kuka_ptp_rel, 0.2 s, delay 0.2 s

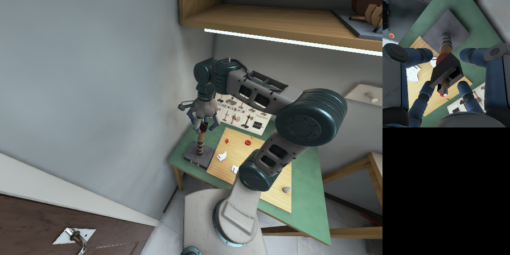R joints 32 -74 -6 105 0 81 69, 421 108 311, 0 0 -100, 89 -45 0, 66, tips 0 -42 157, 42 0 157, 0 42 157, -43 0 157. Torso joints 584. Base. Camera 17 163 772, 64 0 -77, 0 -100 0

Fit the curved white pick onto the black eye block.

PTP_REL {A1 -0.85, A2 2.74, A3 -0.80, A4 -5.60, A5 -0.01, A6 6.28, A7 1.07}
GRIP(60.0)
SET_thumb({thumb_x 0.0, thumb_y 4.8, thumb_z 0.1})
SET_index({index_x -5.7, index_y 0.0, index_z 0.3})
SET_middle({middle_x 0.0, middle_y -4.4, middle_z -0.4})
SET_ring({ring_x 6.8, ring_y 0.0, ring_z -0.2})
